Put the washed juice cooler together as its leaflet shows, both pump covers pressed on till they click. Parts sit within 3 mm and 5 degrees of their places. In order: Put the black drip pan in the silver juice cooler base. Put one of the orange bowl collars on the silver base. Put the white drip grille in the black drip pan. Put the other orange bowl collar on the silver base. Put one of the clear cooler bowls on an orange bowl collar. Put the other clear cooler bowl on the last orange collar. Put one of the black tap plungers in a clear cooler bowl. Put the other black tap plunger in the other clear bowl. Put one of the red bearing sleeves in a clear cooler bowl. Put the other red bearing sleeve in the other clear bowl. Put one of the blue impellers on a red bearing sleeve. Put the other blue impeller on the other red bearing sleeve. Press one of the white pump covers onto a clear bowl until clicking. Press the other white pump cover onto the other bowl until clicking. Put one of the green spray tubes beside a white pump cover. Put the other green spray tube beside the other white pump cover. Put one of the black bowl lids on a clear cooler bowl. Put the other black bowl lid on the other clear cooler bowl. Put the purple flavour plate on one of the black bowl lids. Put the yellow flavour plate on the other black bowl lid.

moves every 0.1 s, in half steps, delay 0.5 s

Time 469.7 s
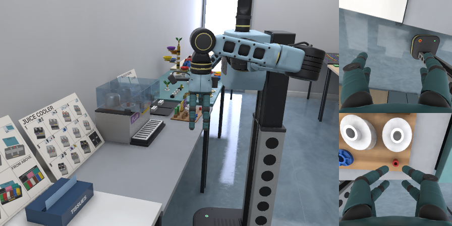C519 R564652745500600500529500596027t519479631i519521631m481522631r481478631e599540707 L523574454500600500509500600112t519566631i519434631m481434631r481566631e598534460

hold
Rt500504500i500495500m500496500r500504500
hold
Rt500504500i500495500m500496500r500504500
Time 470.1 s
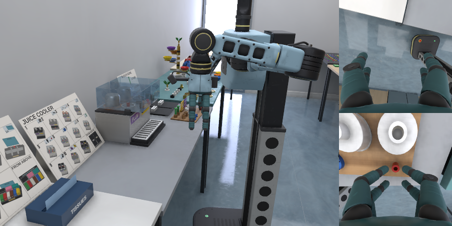C519 R564660745500600500529500596027t519479631i519521631m481522631r481478631e591543708 L523574454500600500509500600112t519566631i519434631m481434631r481566631e598534460

Rt500504500i500496500m500496500r500504500
Rm500496500r500504500
Rt500504499i500493498m500494499r500506499
Rt500508497i500485494m500487495r500513495
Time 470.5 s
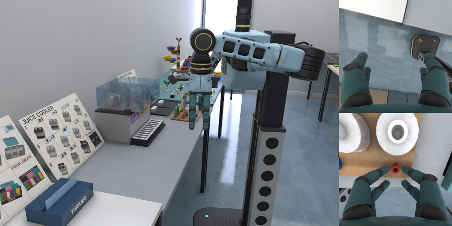C519 R564661745500600500529500596025t519480631i519520631m481521631r481479631e590543708 L523574454500600500509500600112t519566631i519434631m481434631r481566631e598534460

Rt500509497i500485494m500488495r500512495
hold
Ri500488495m500497499r500503499
Rt500507498i500490497m500499500r500501500
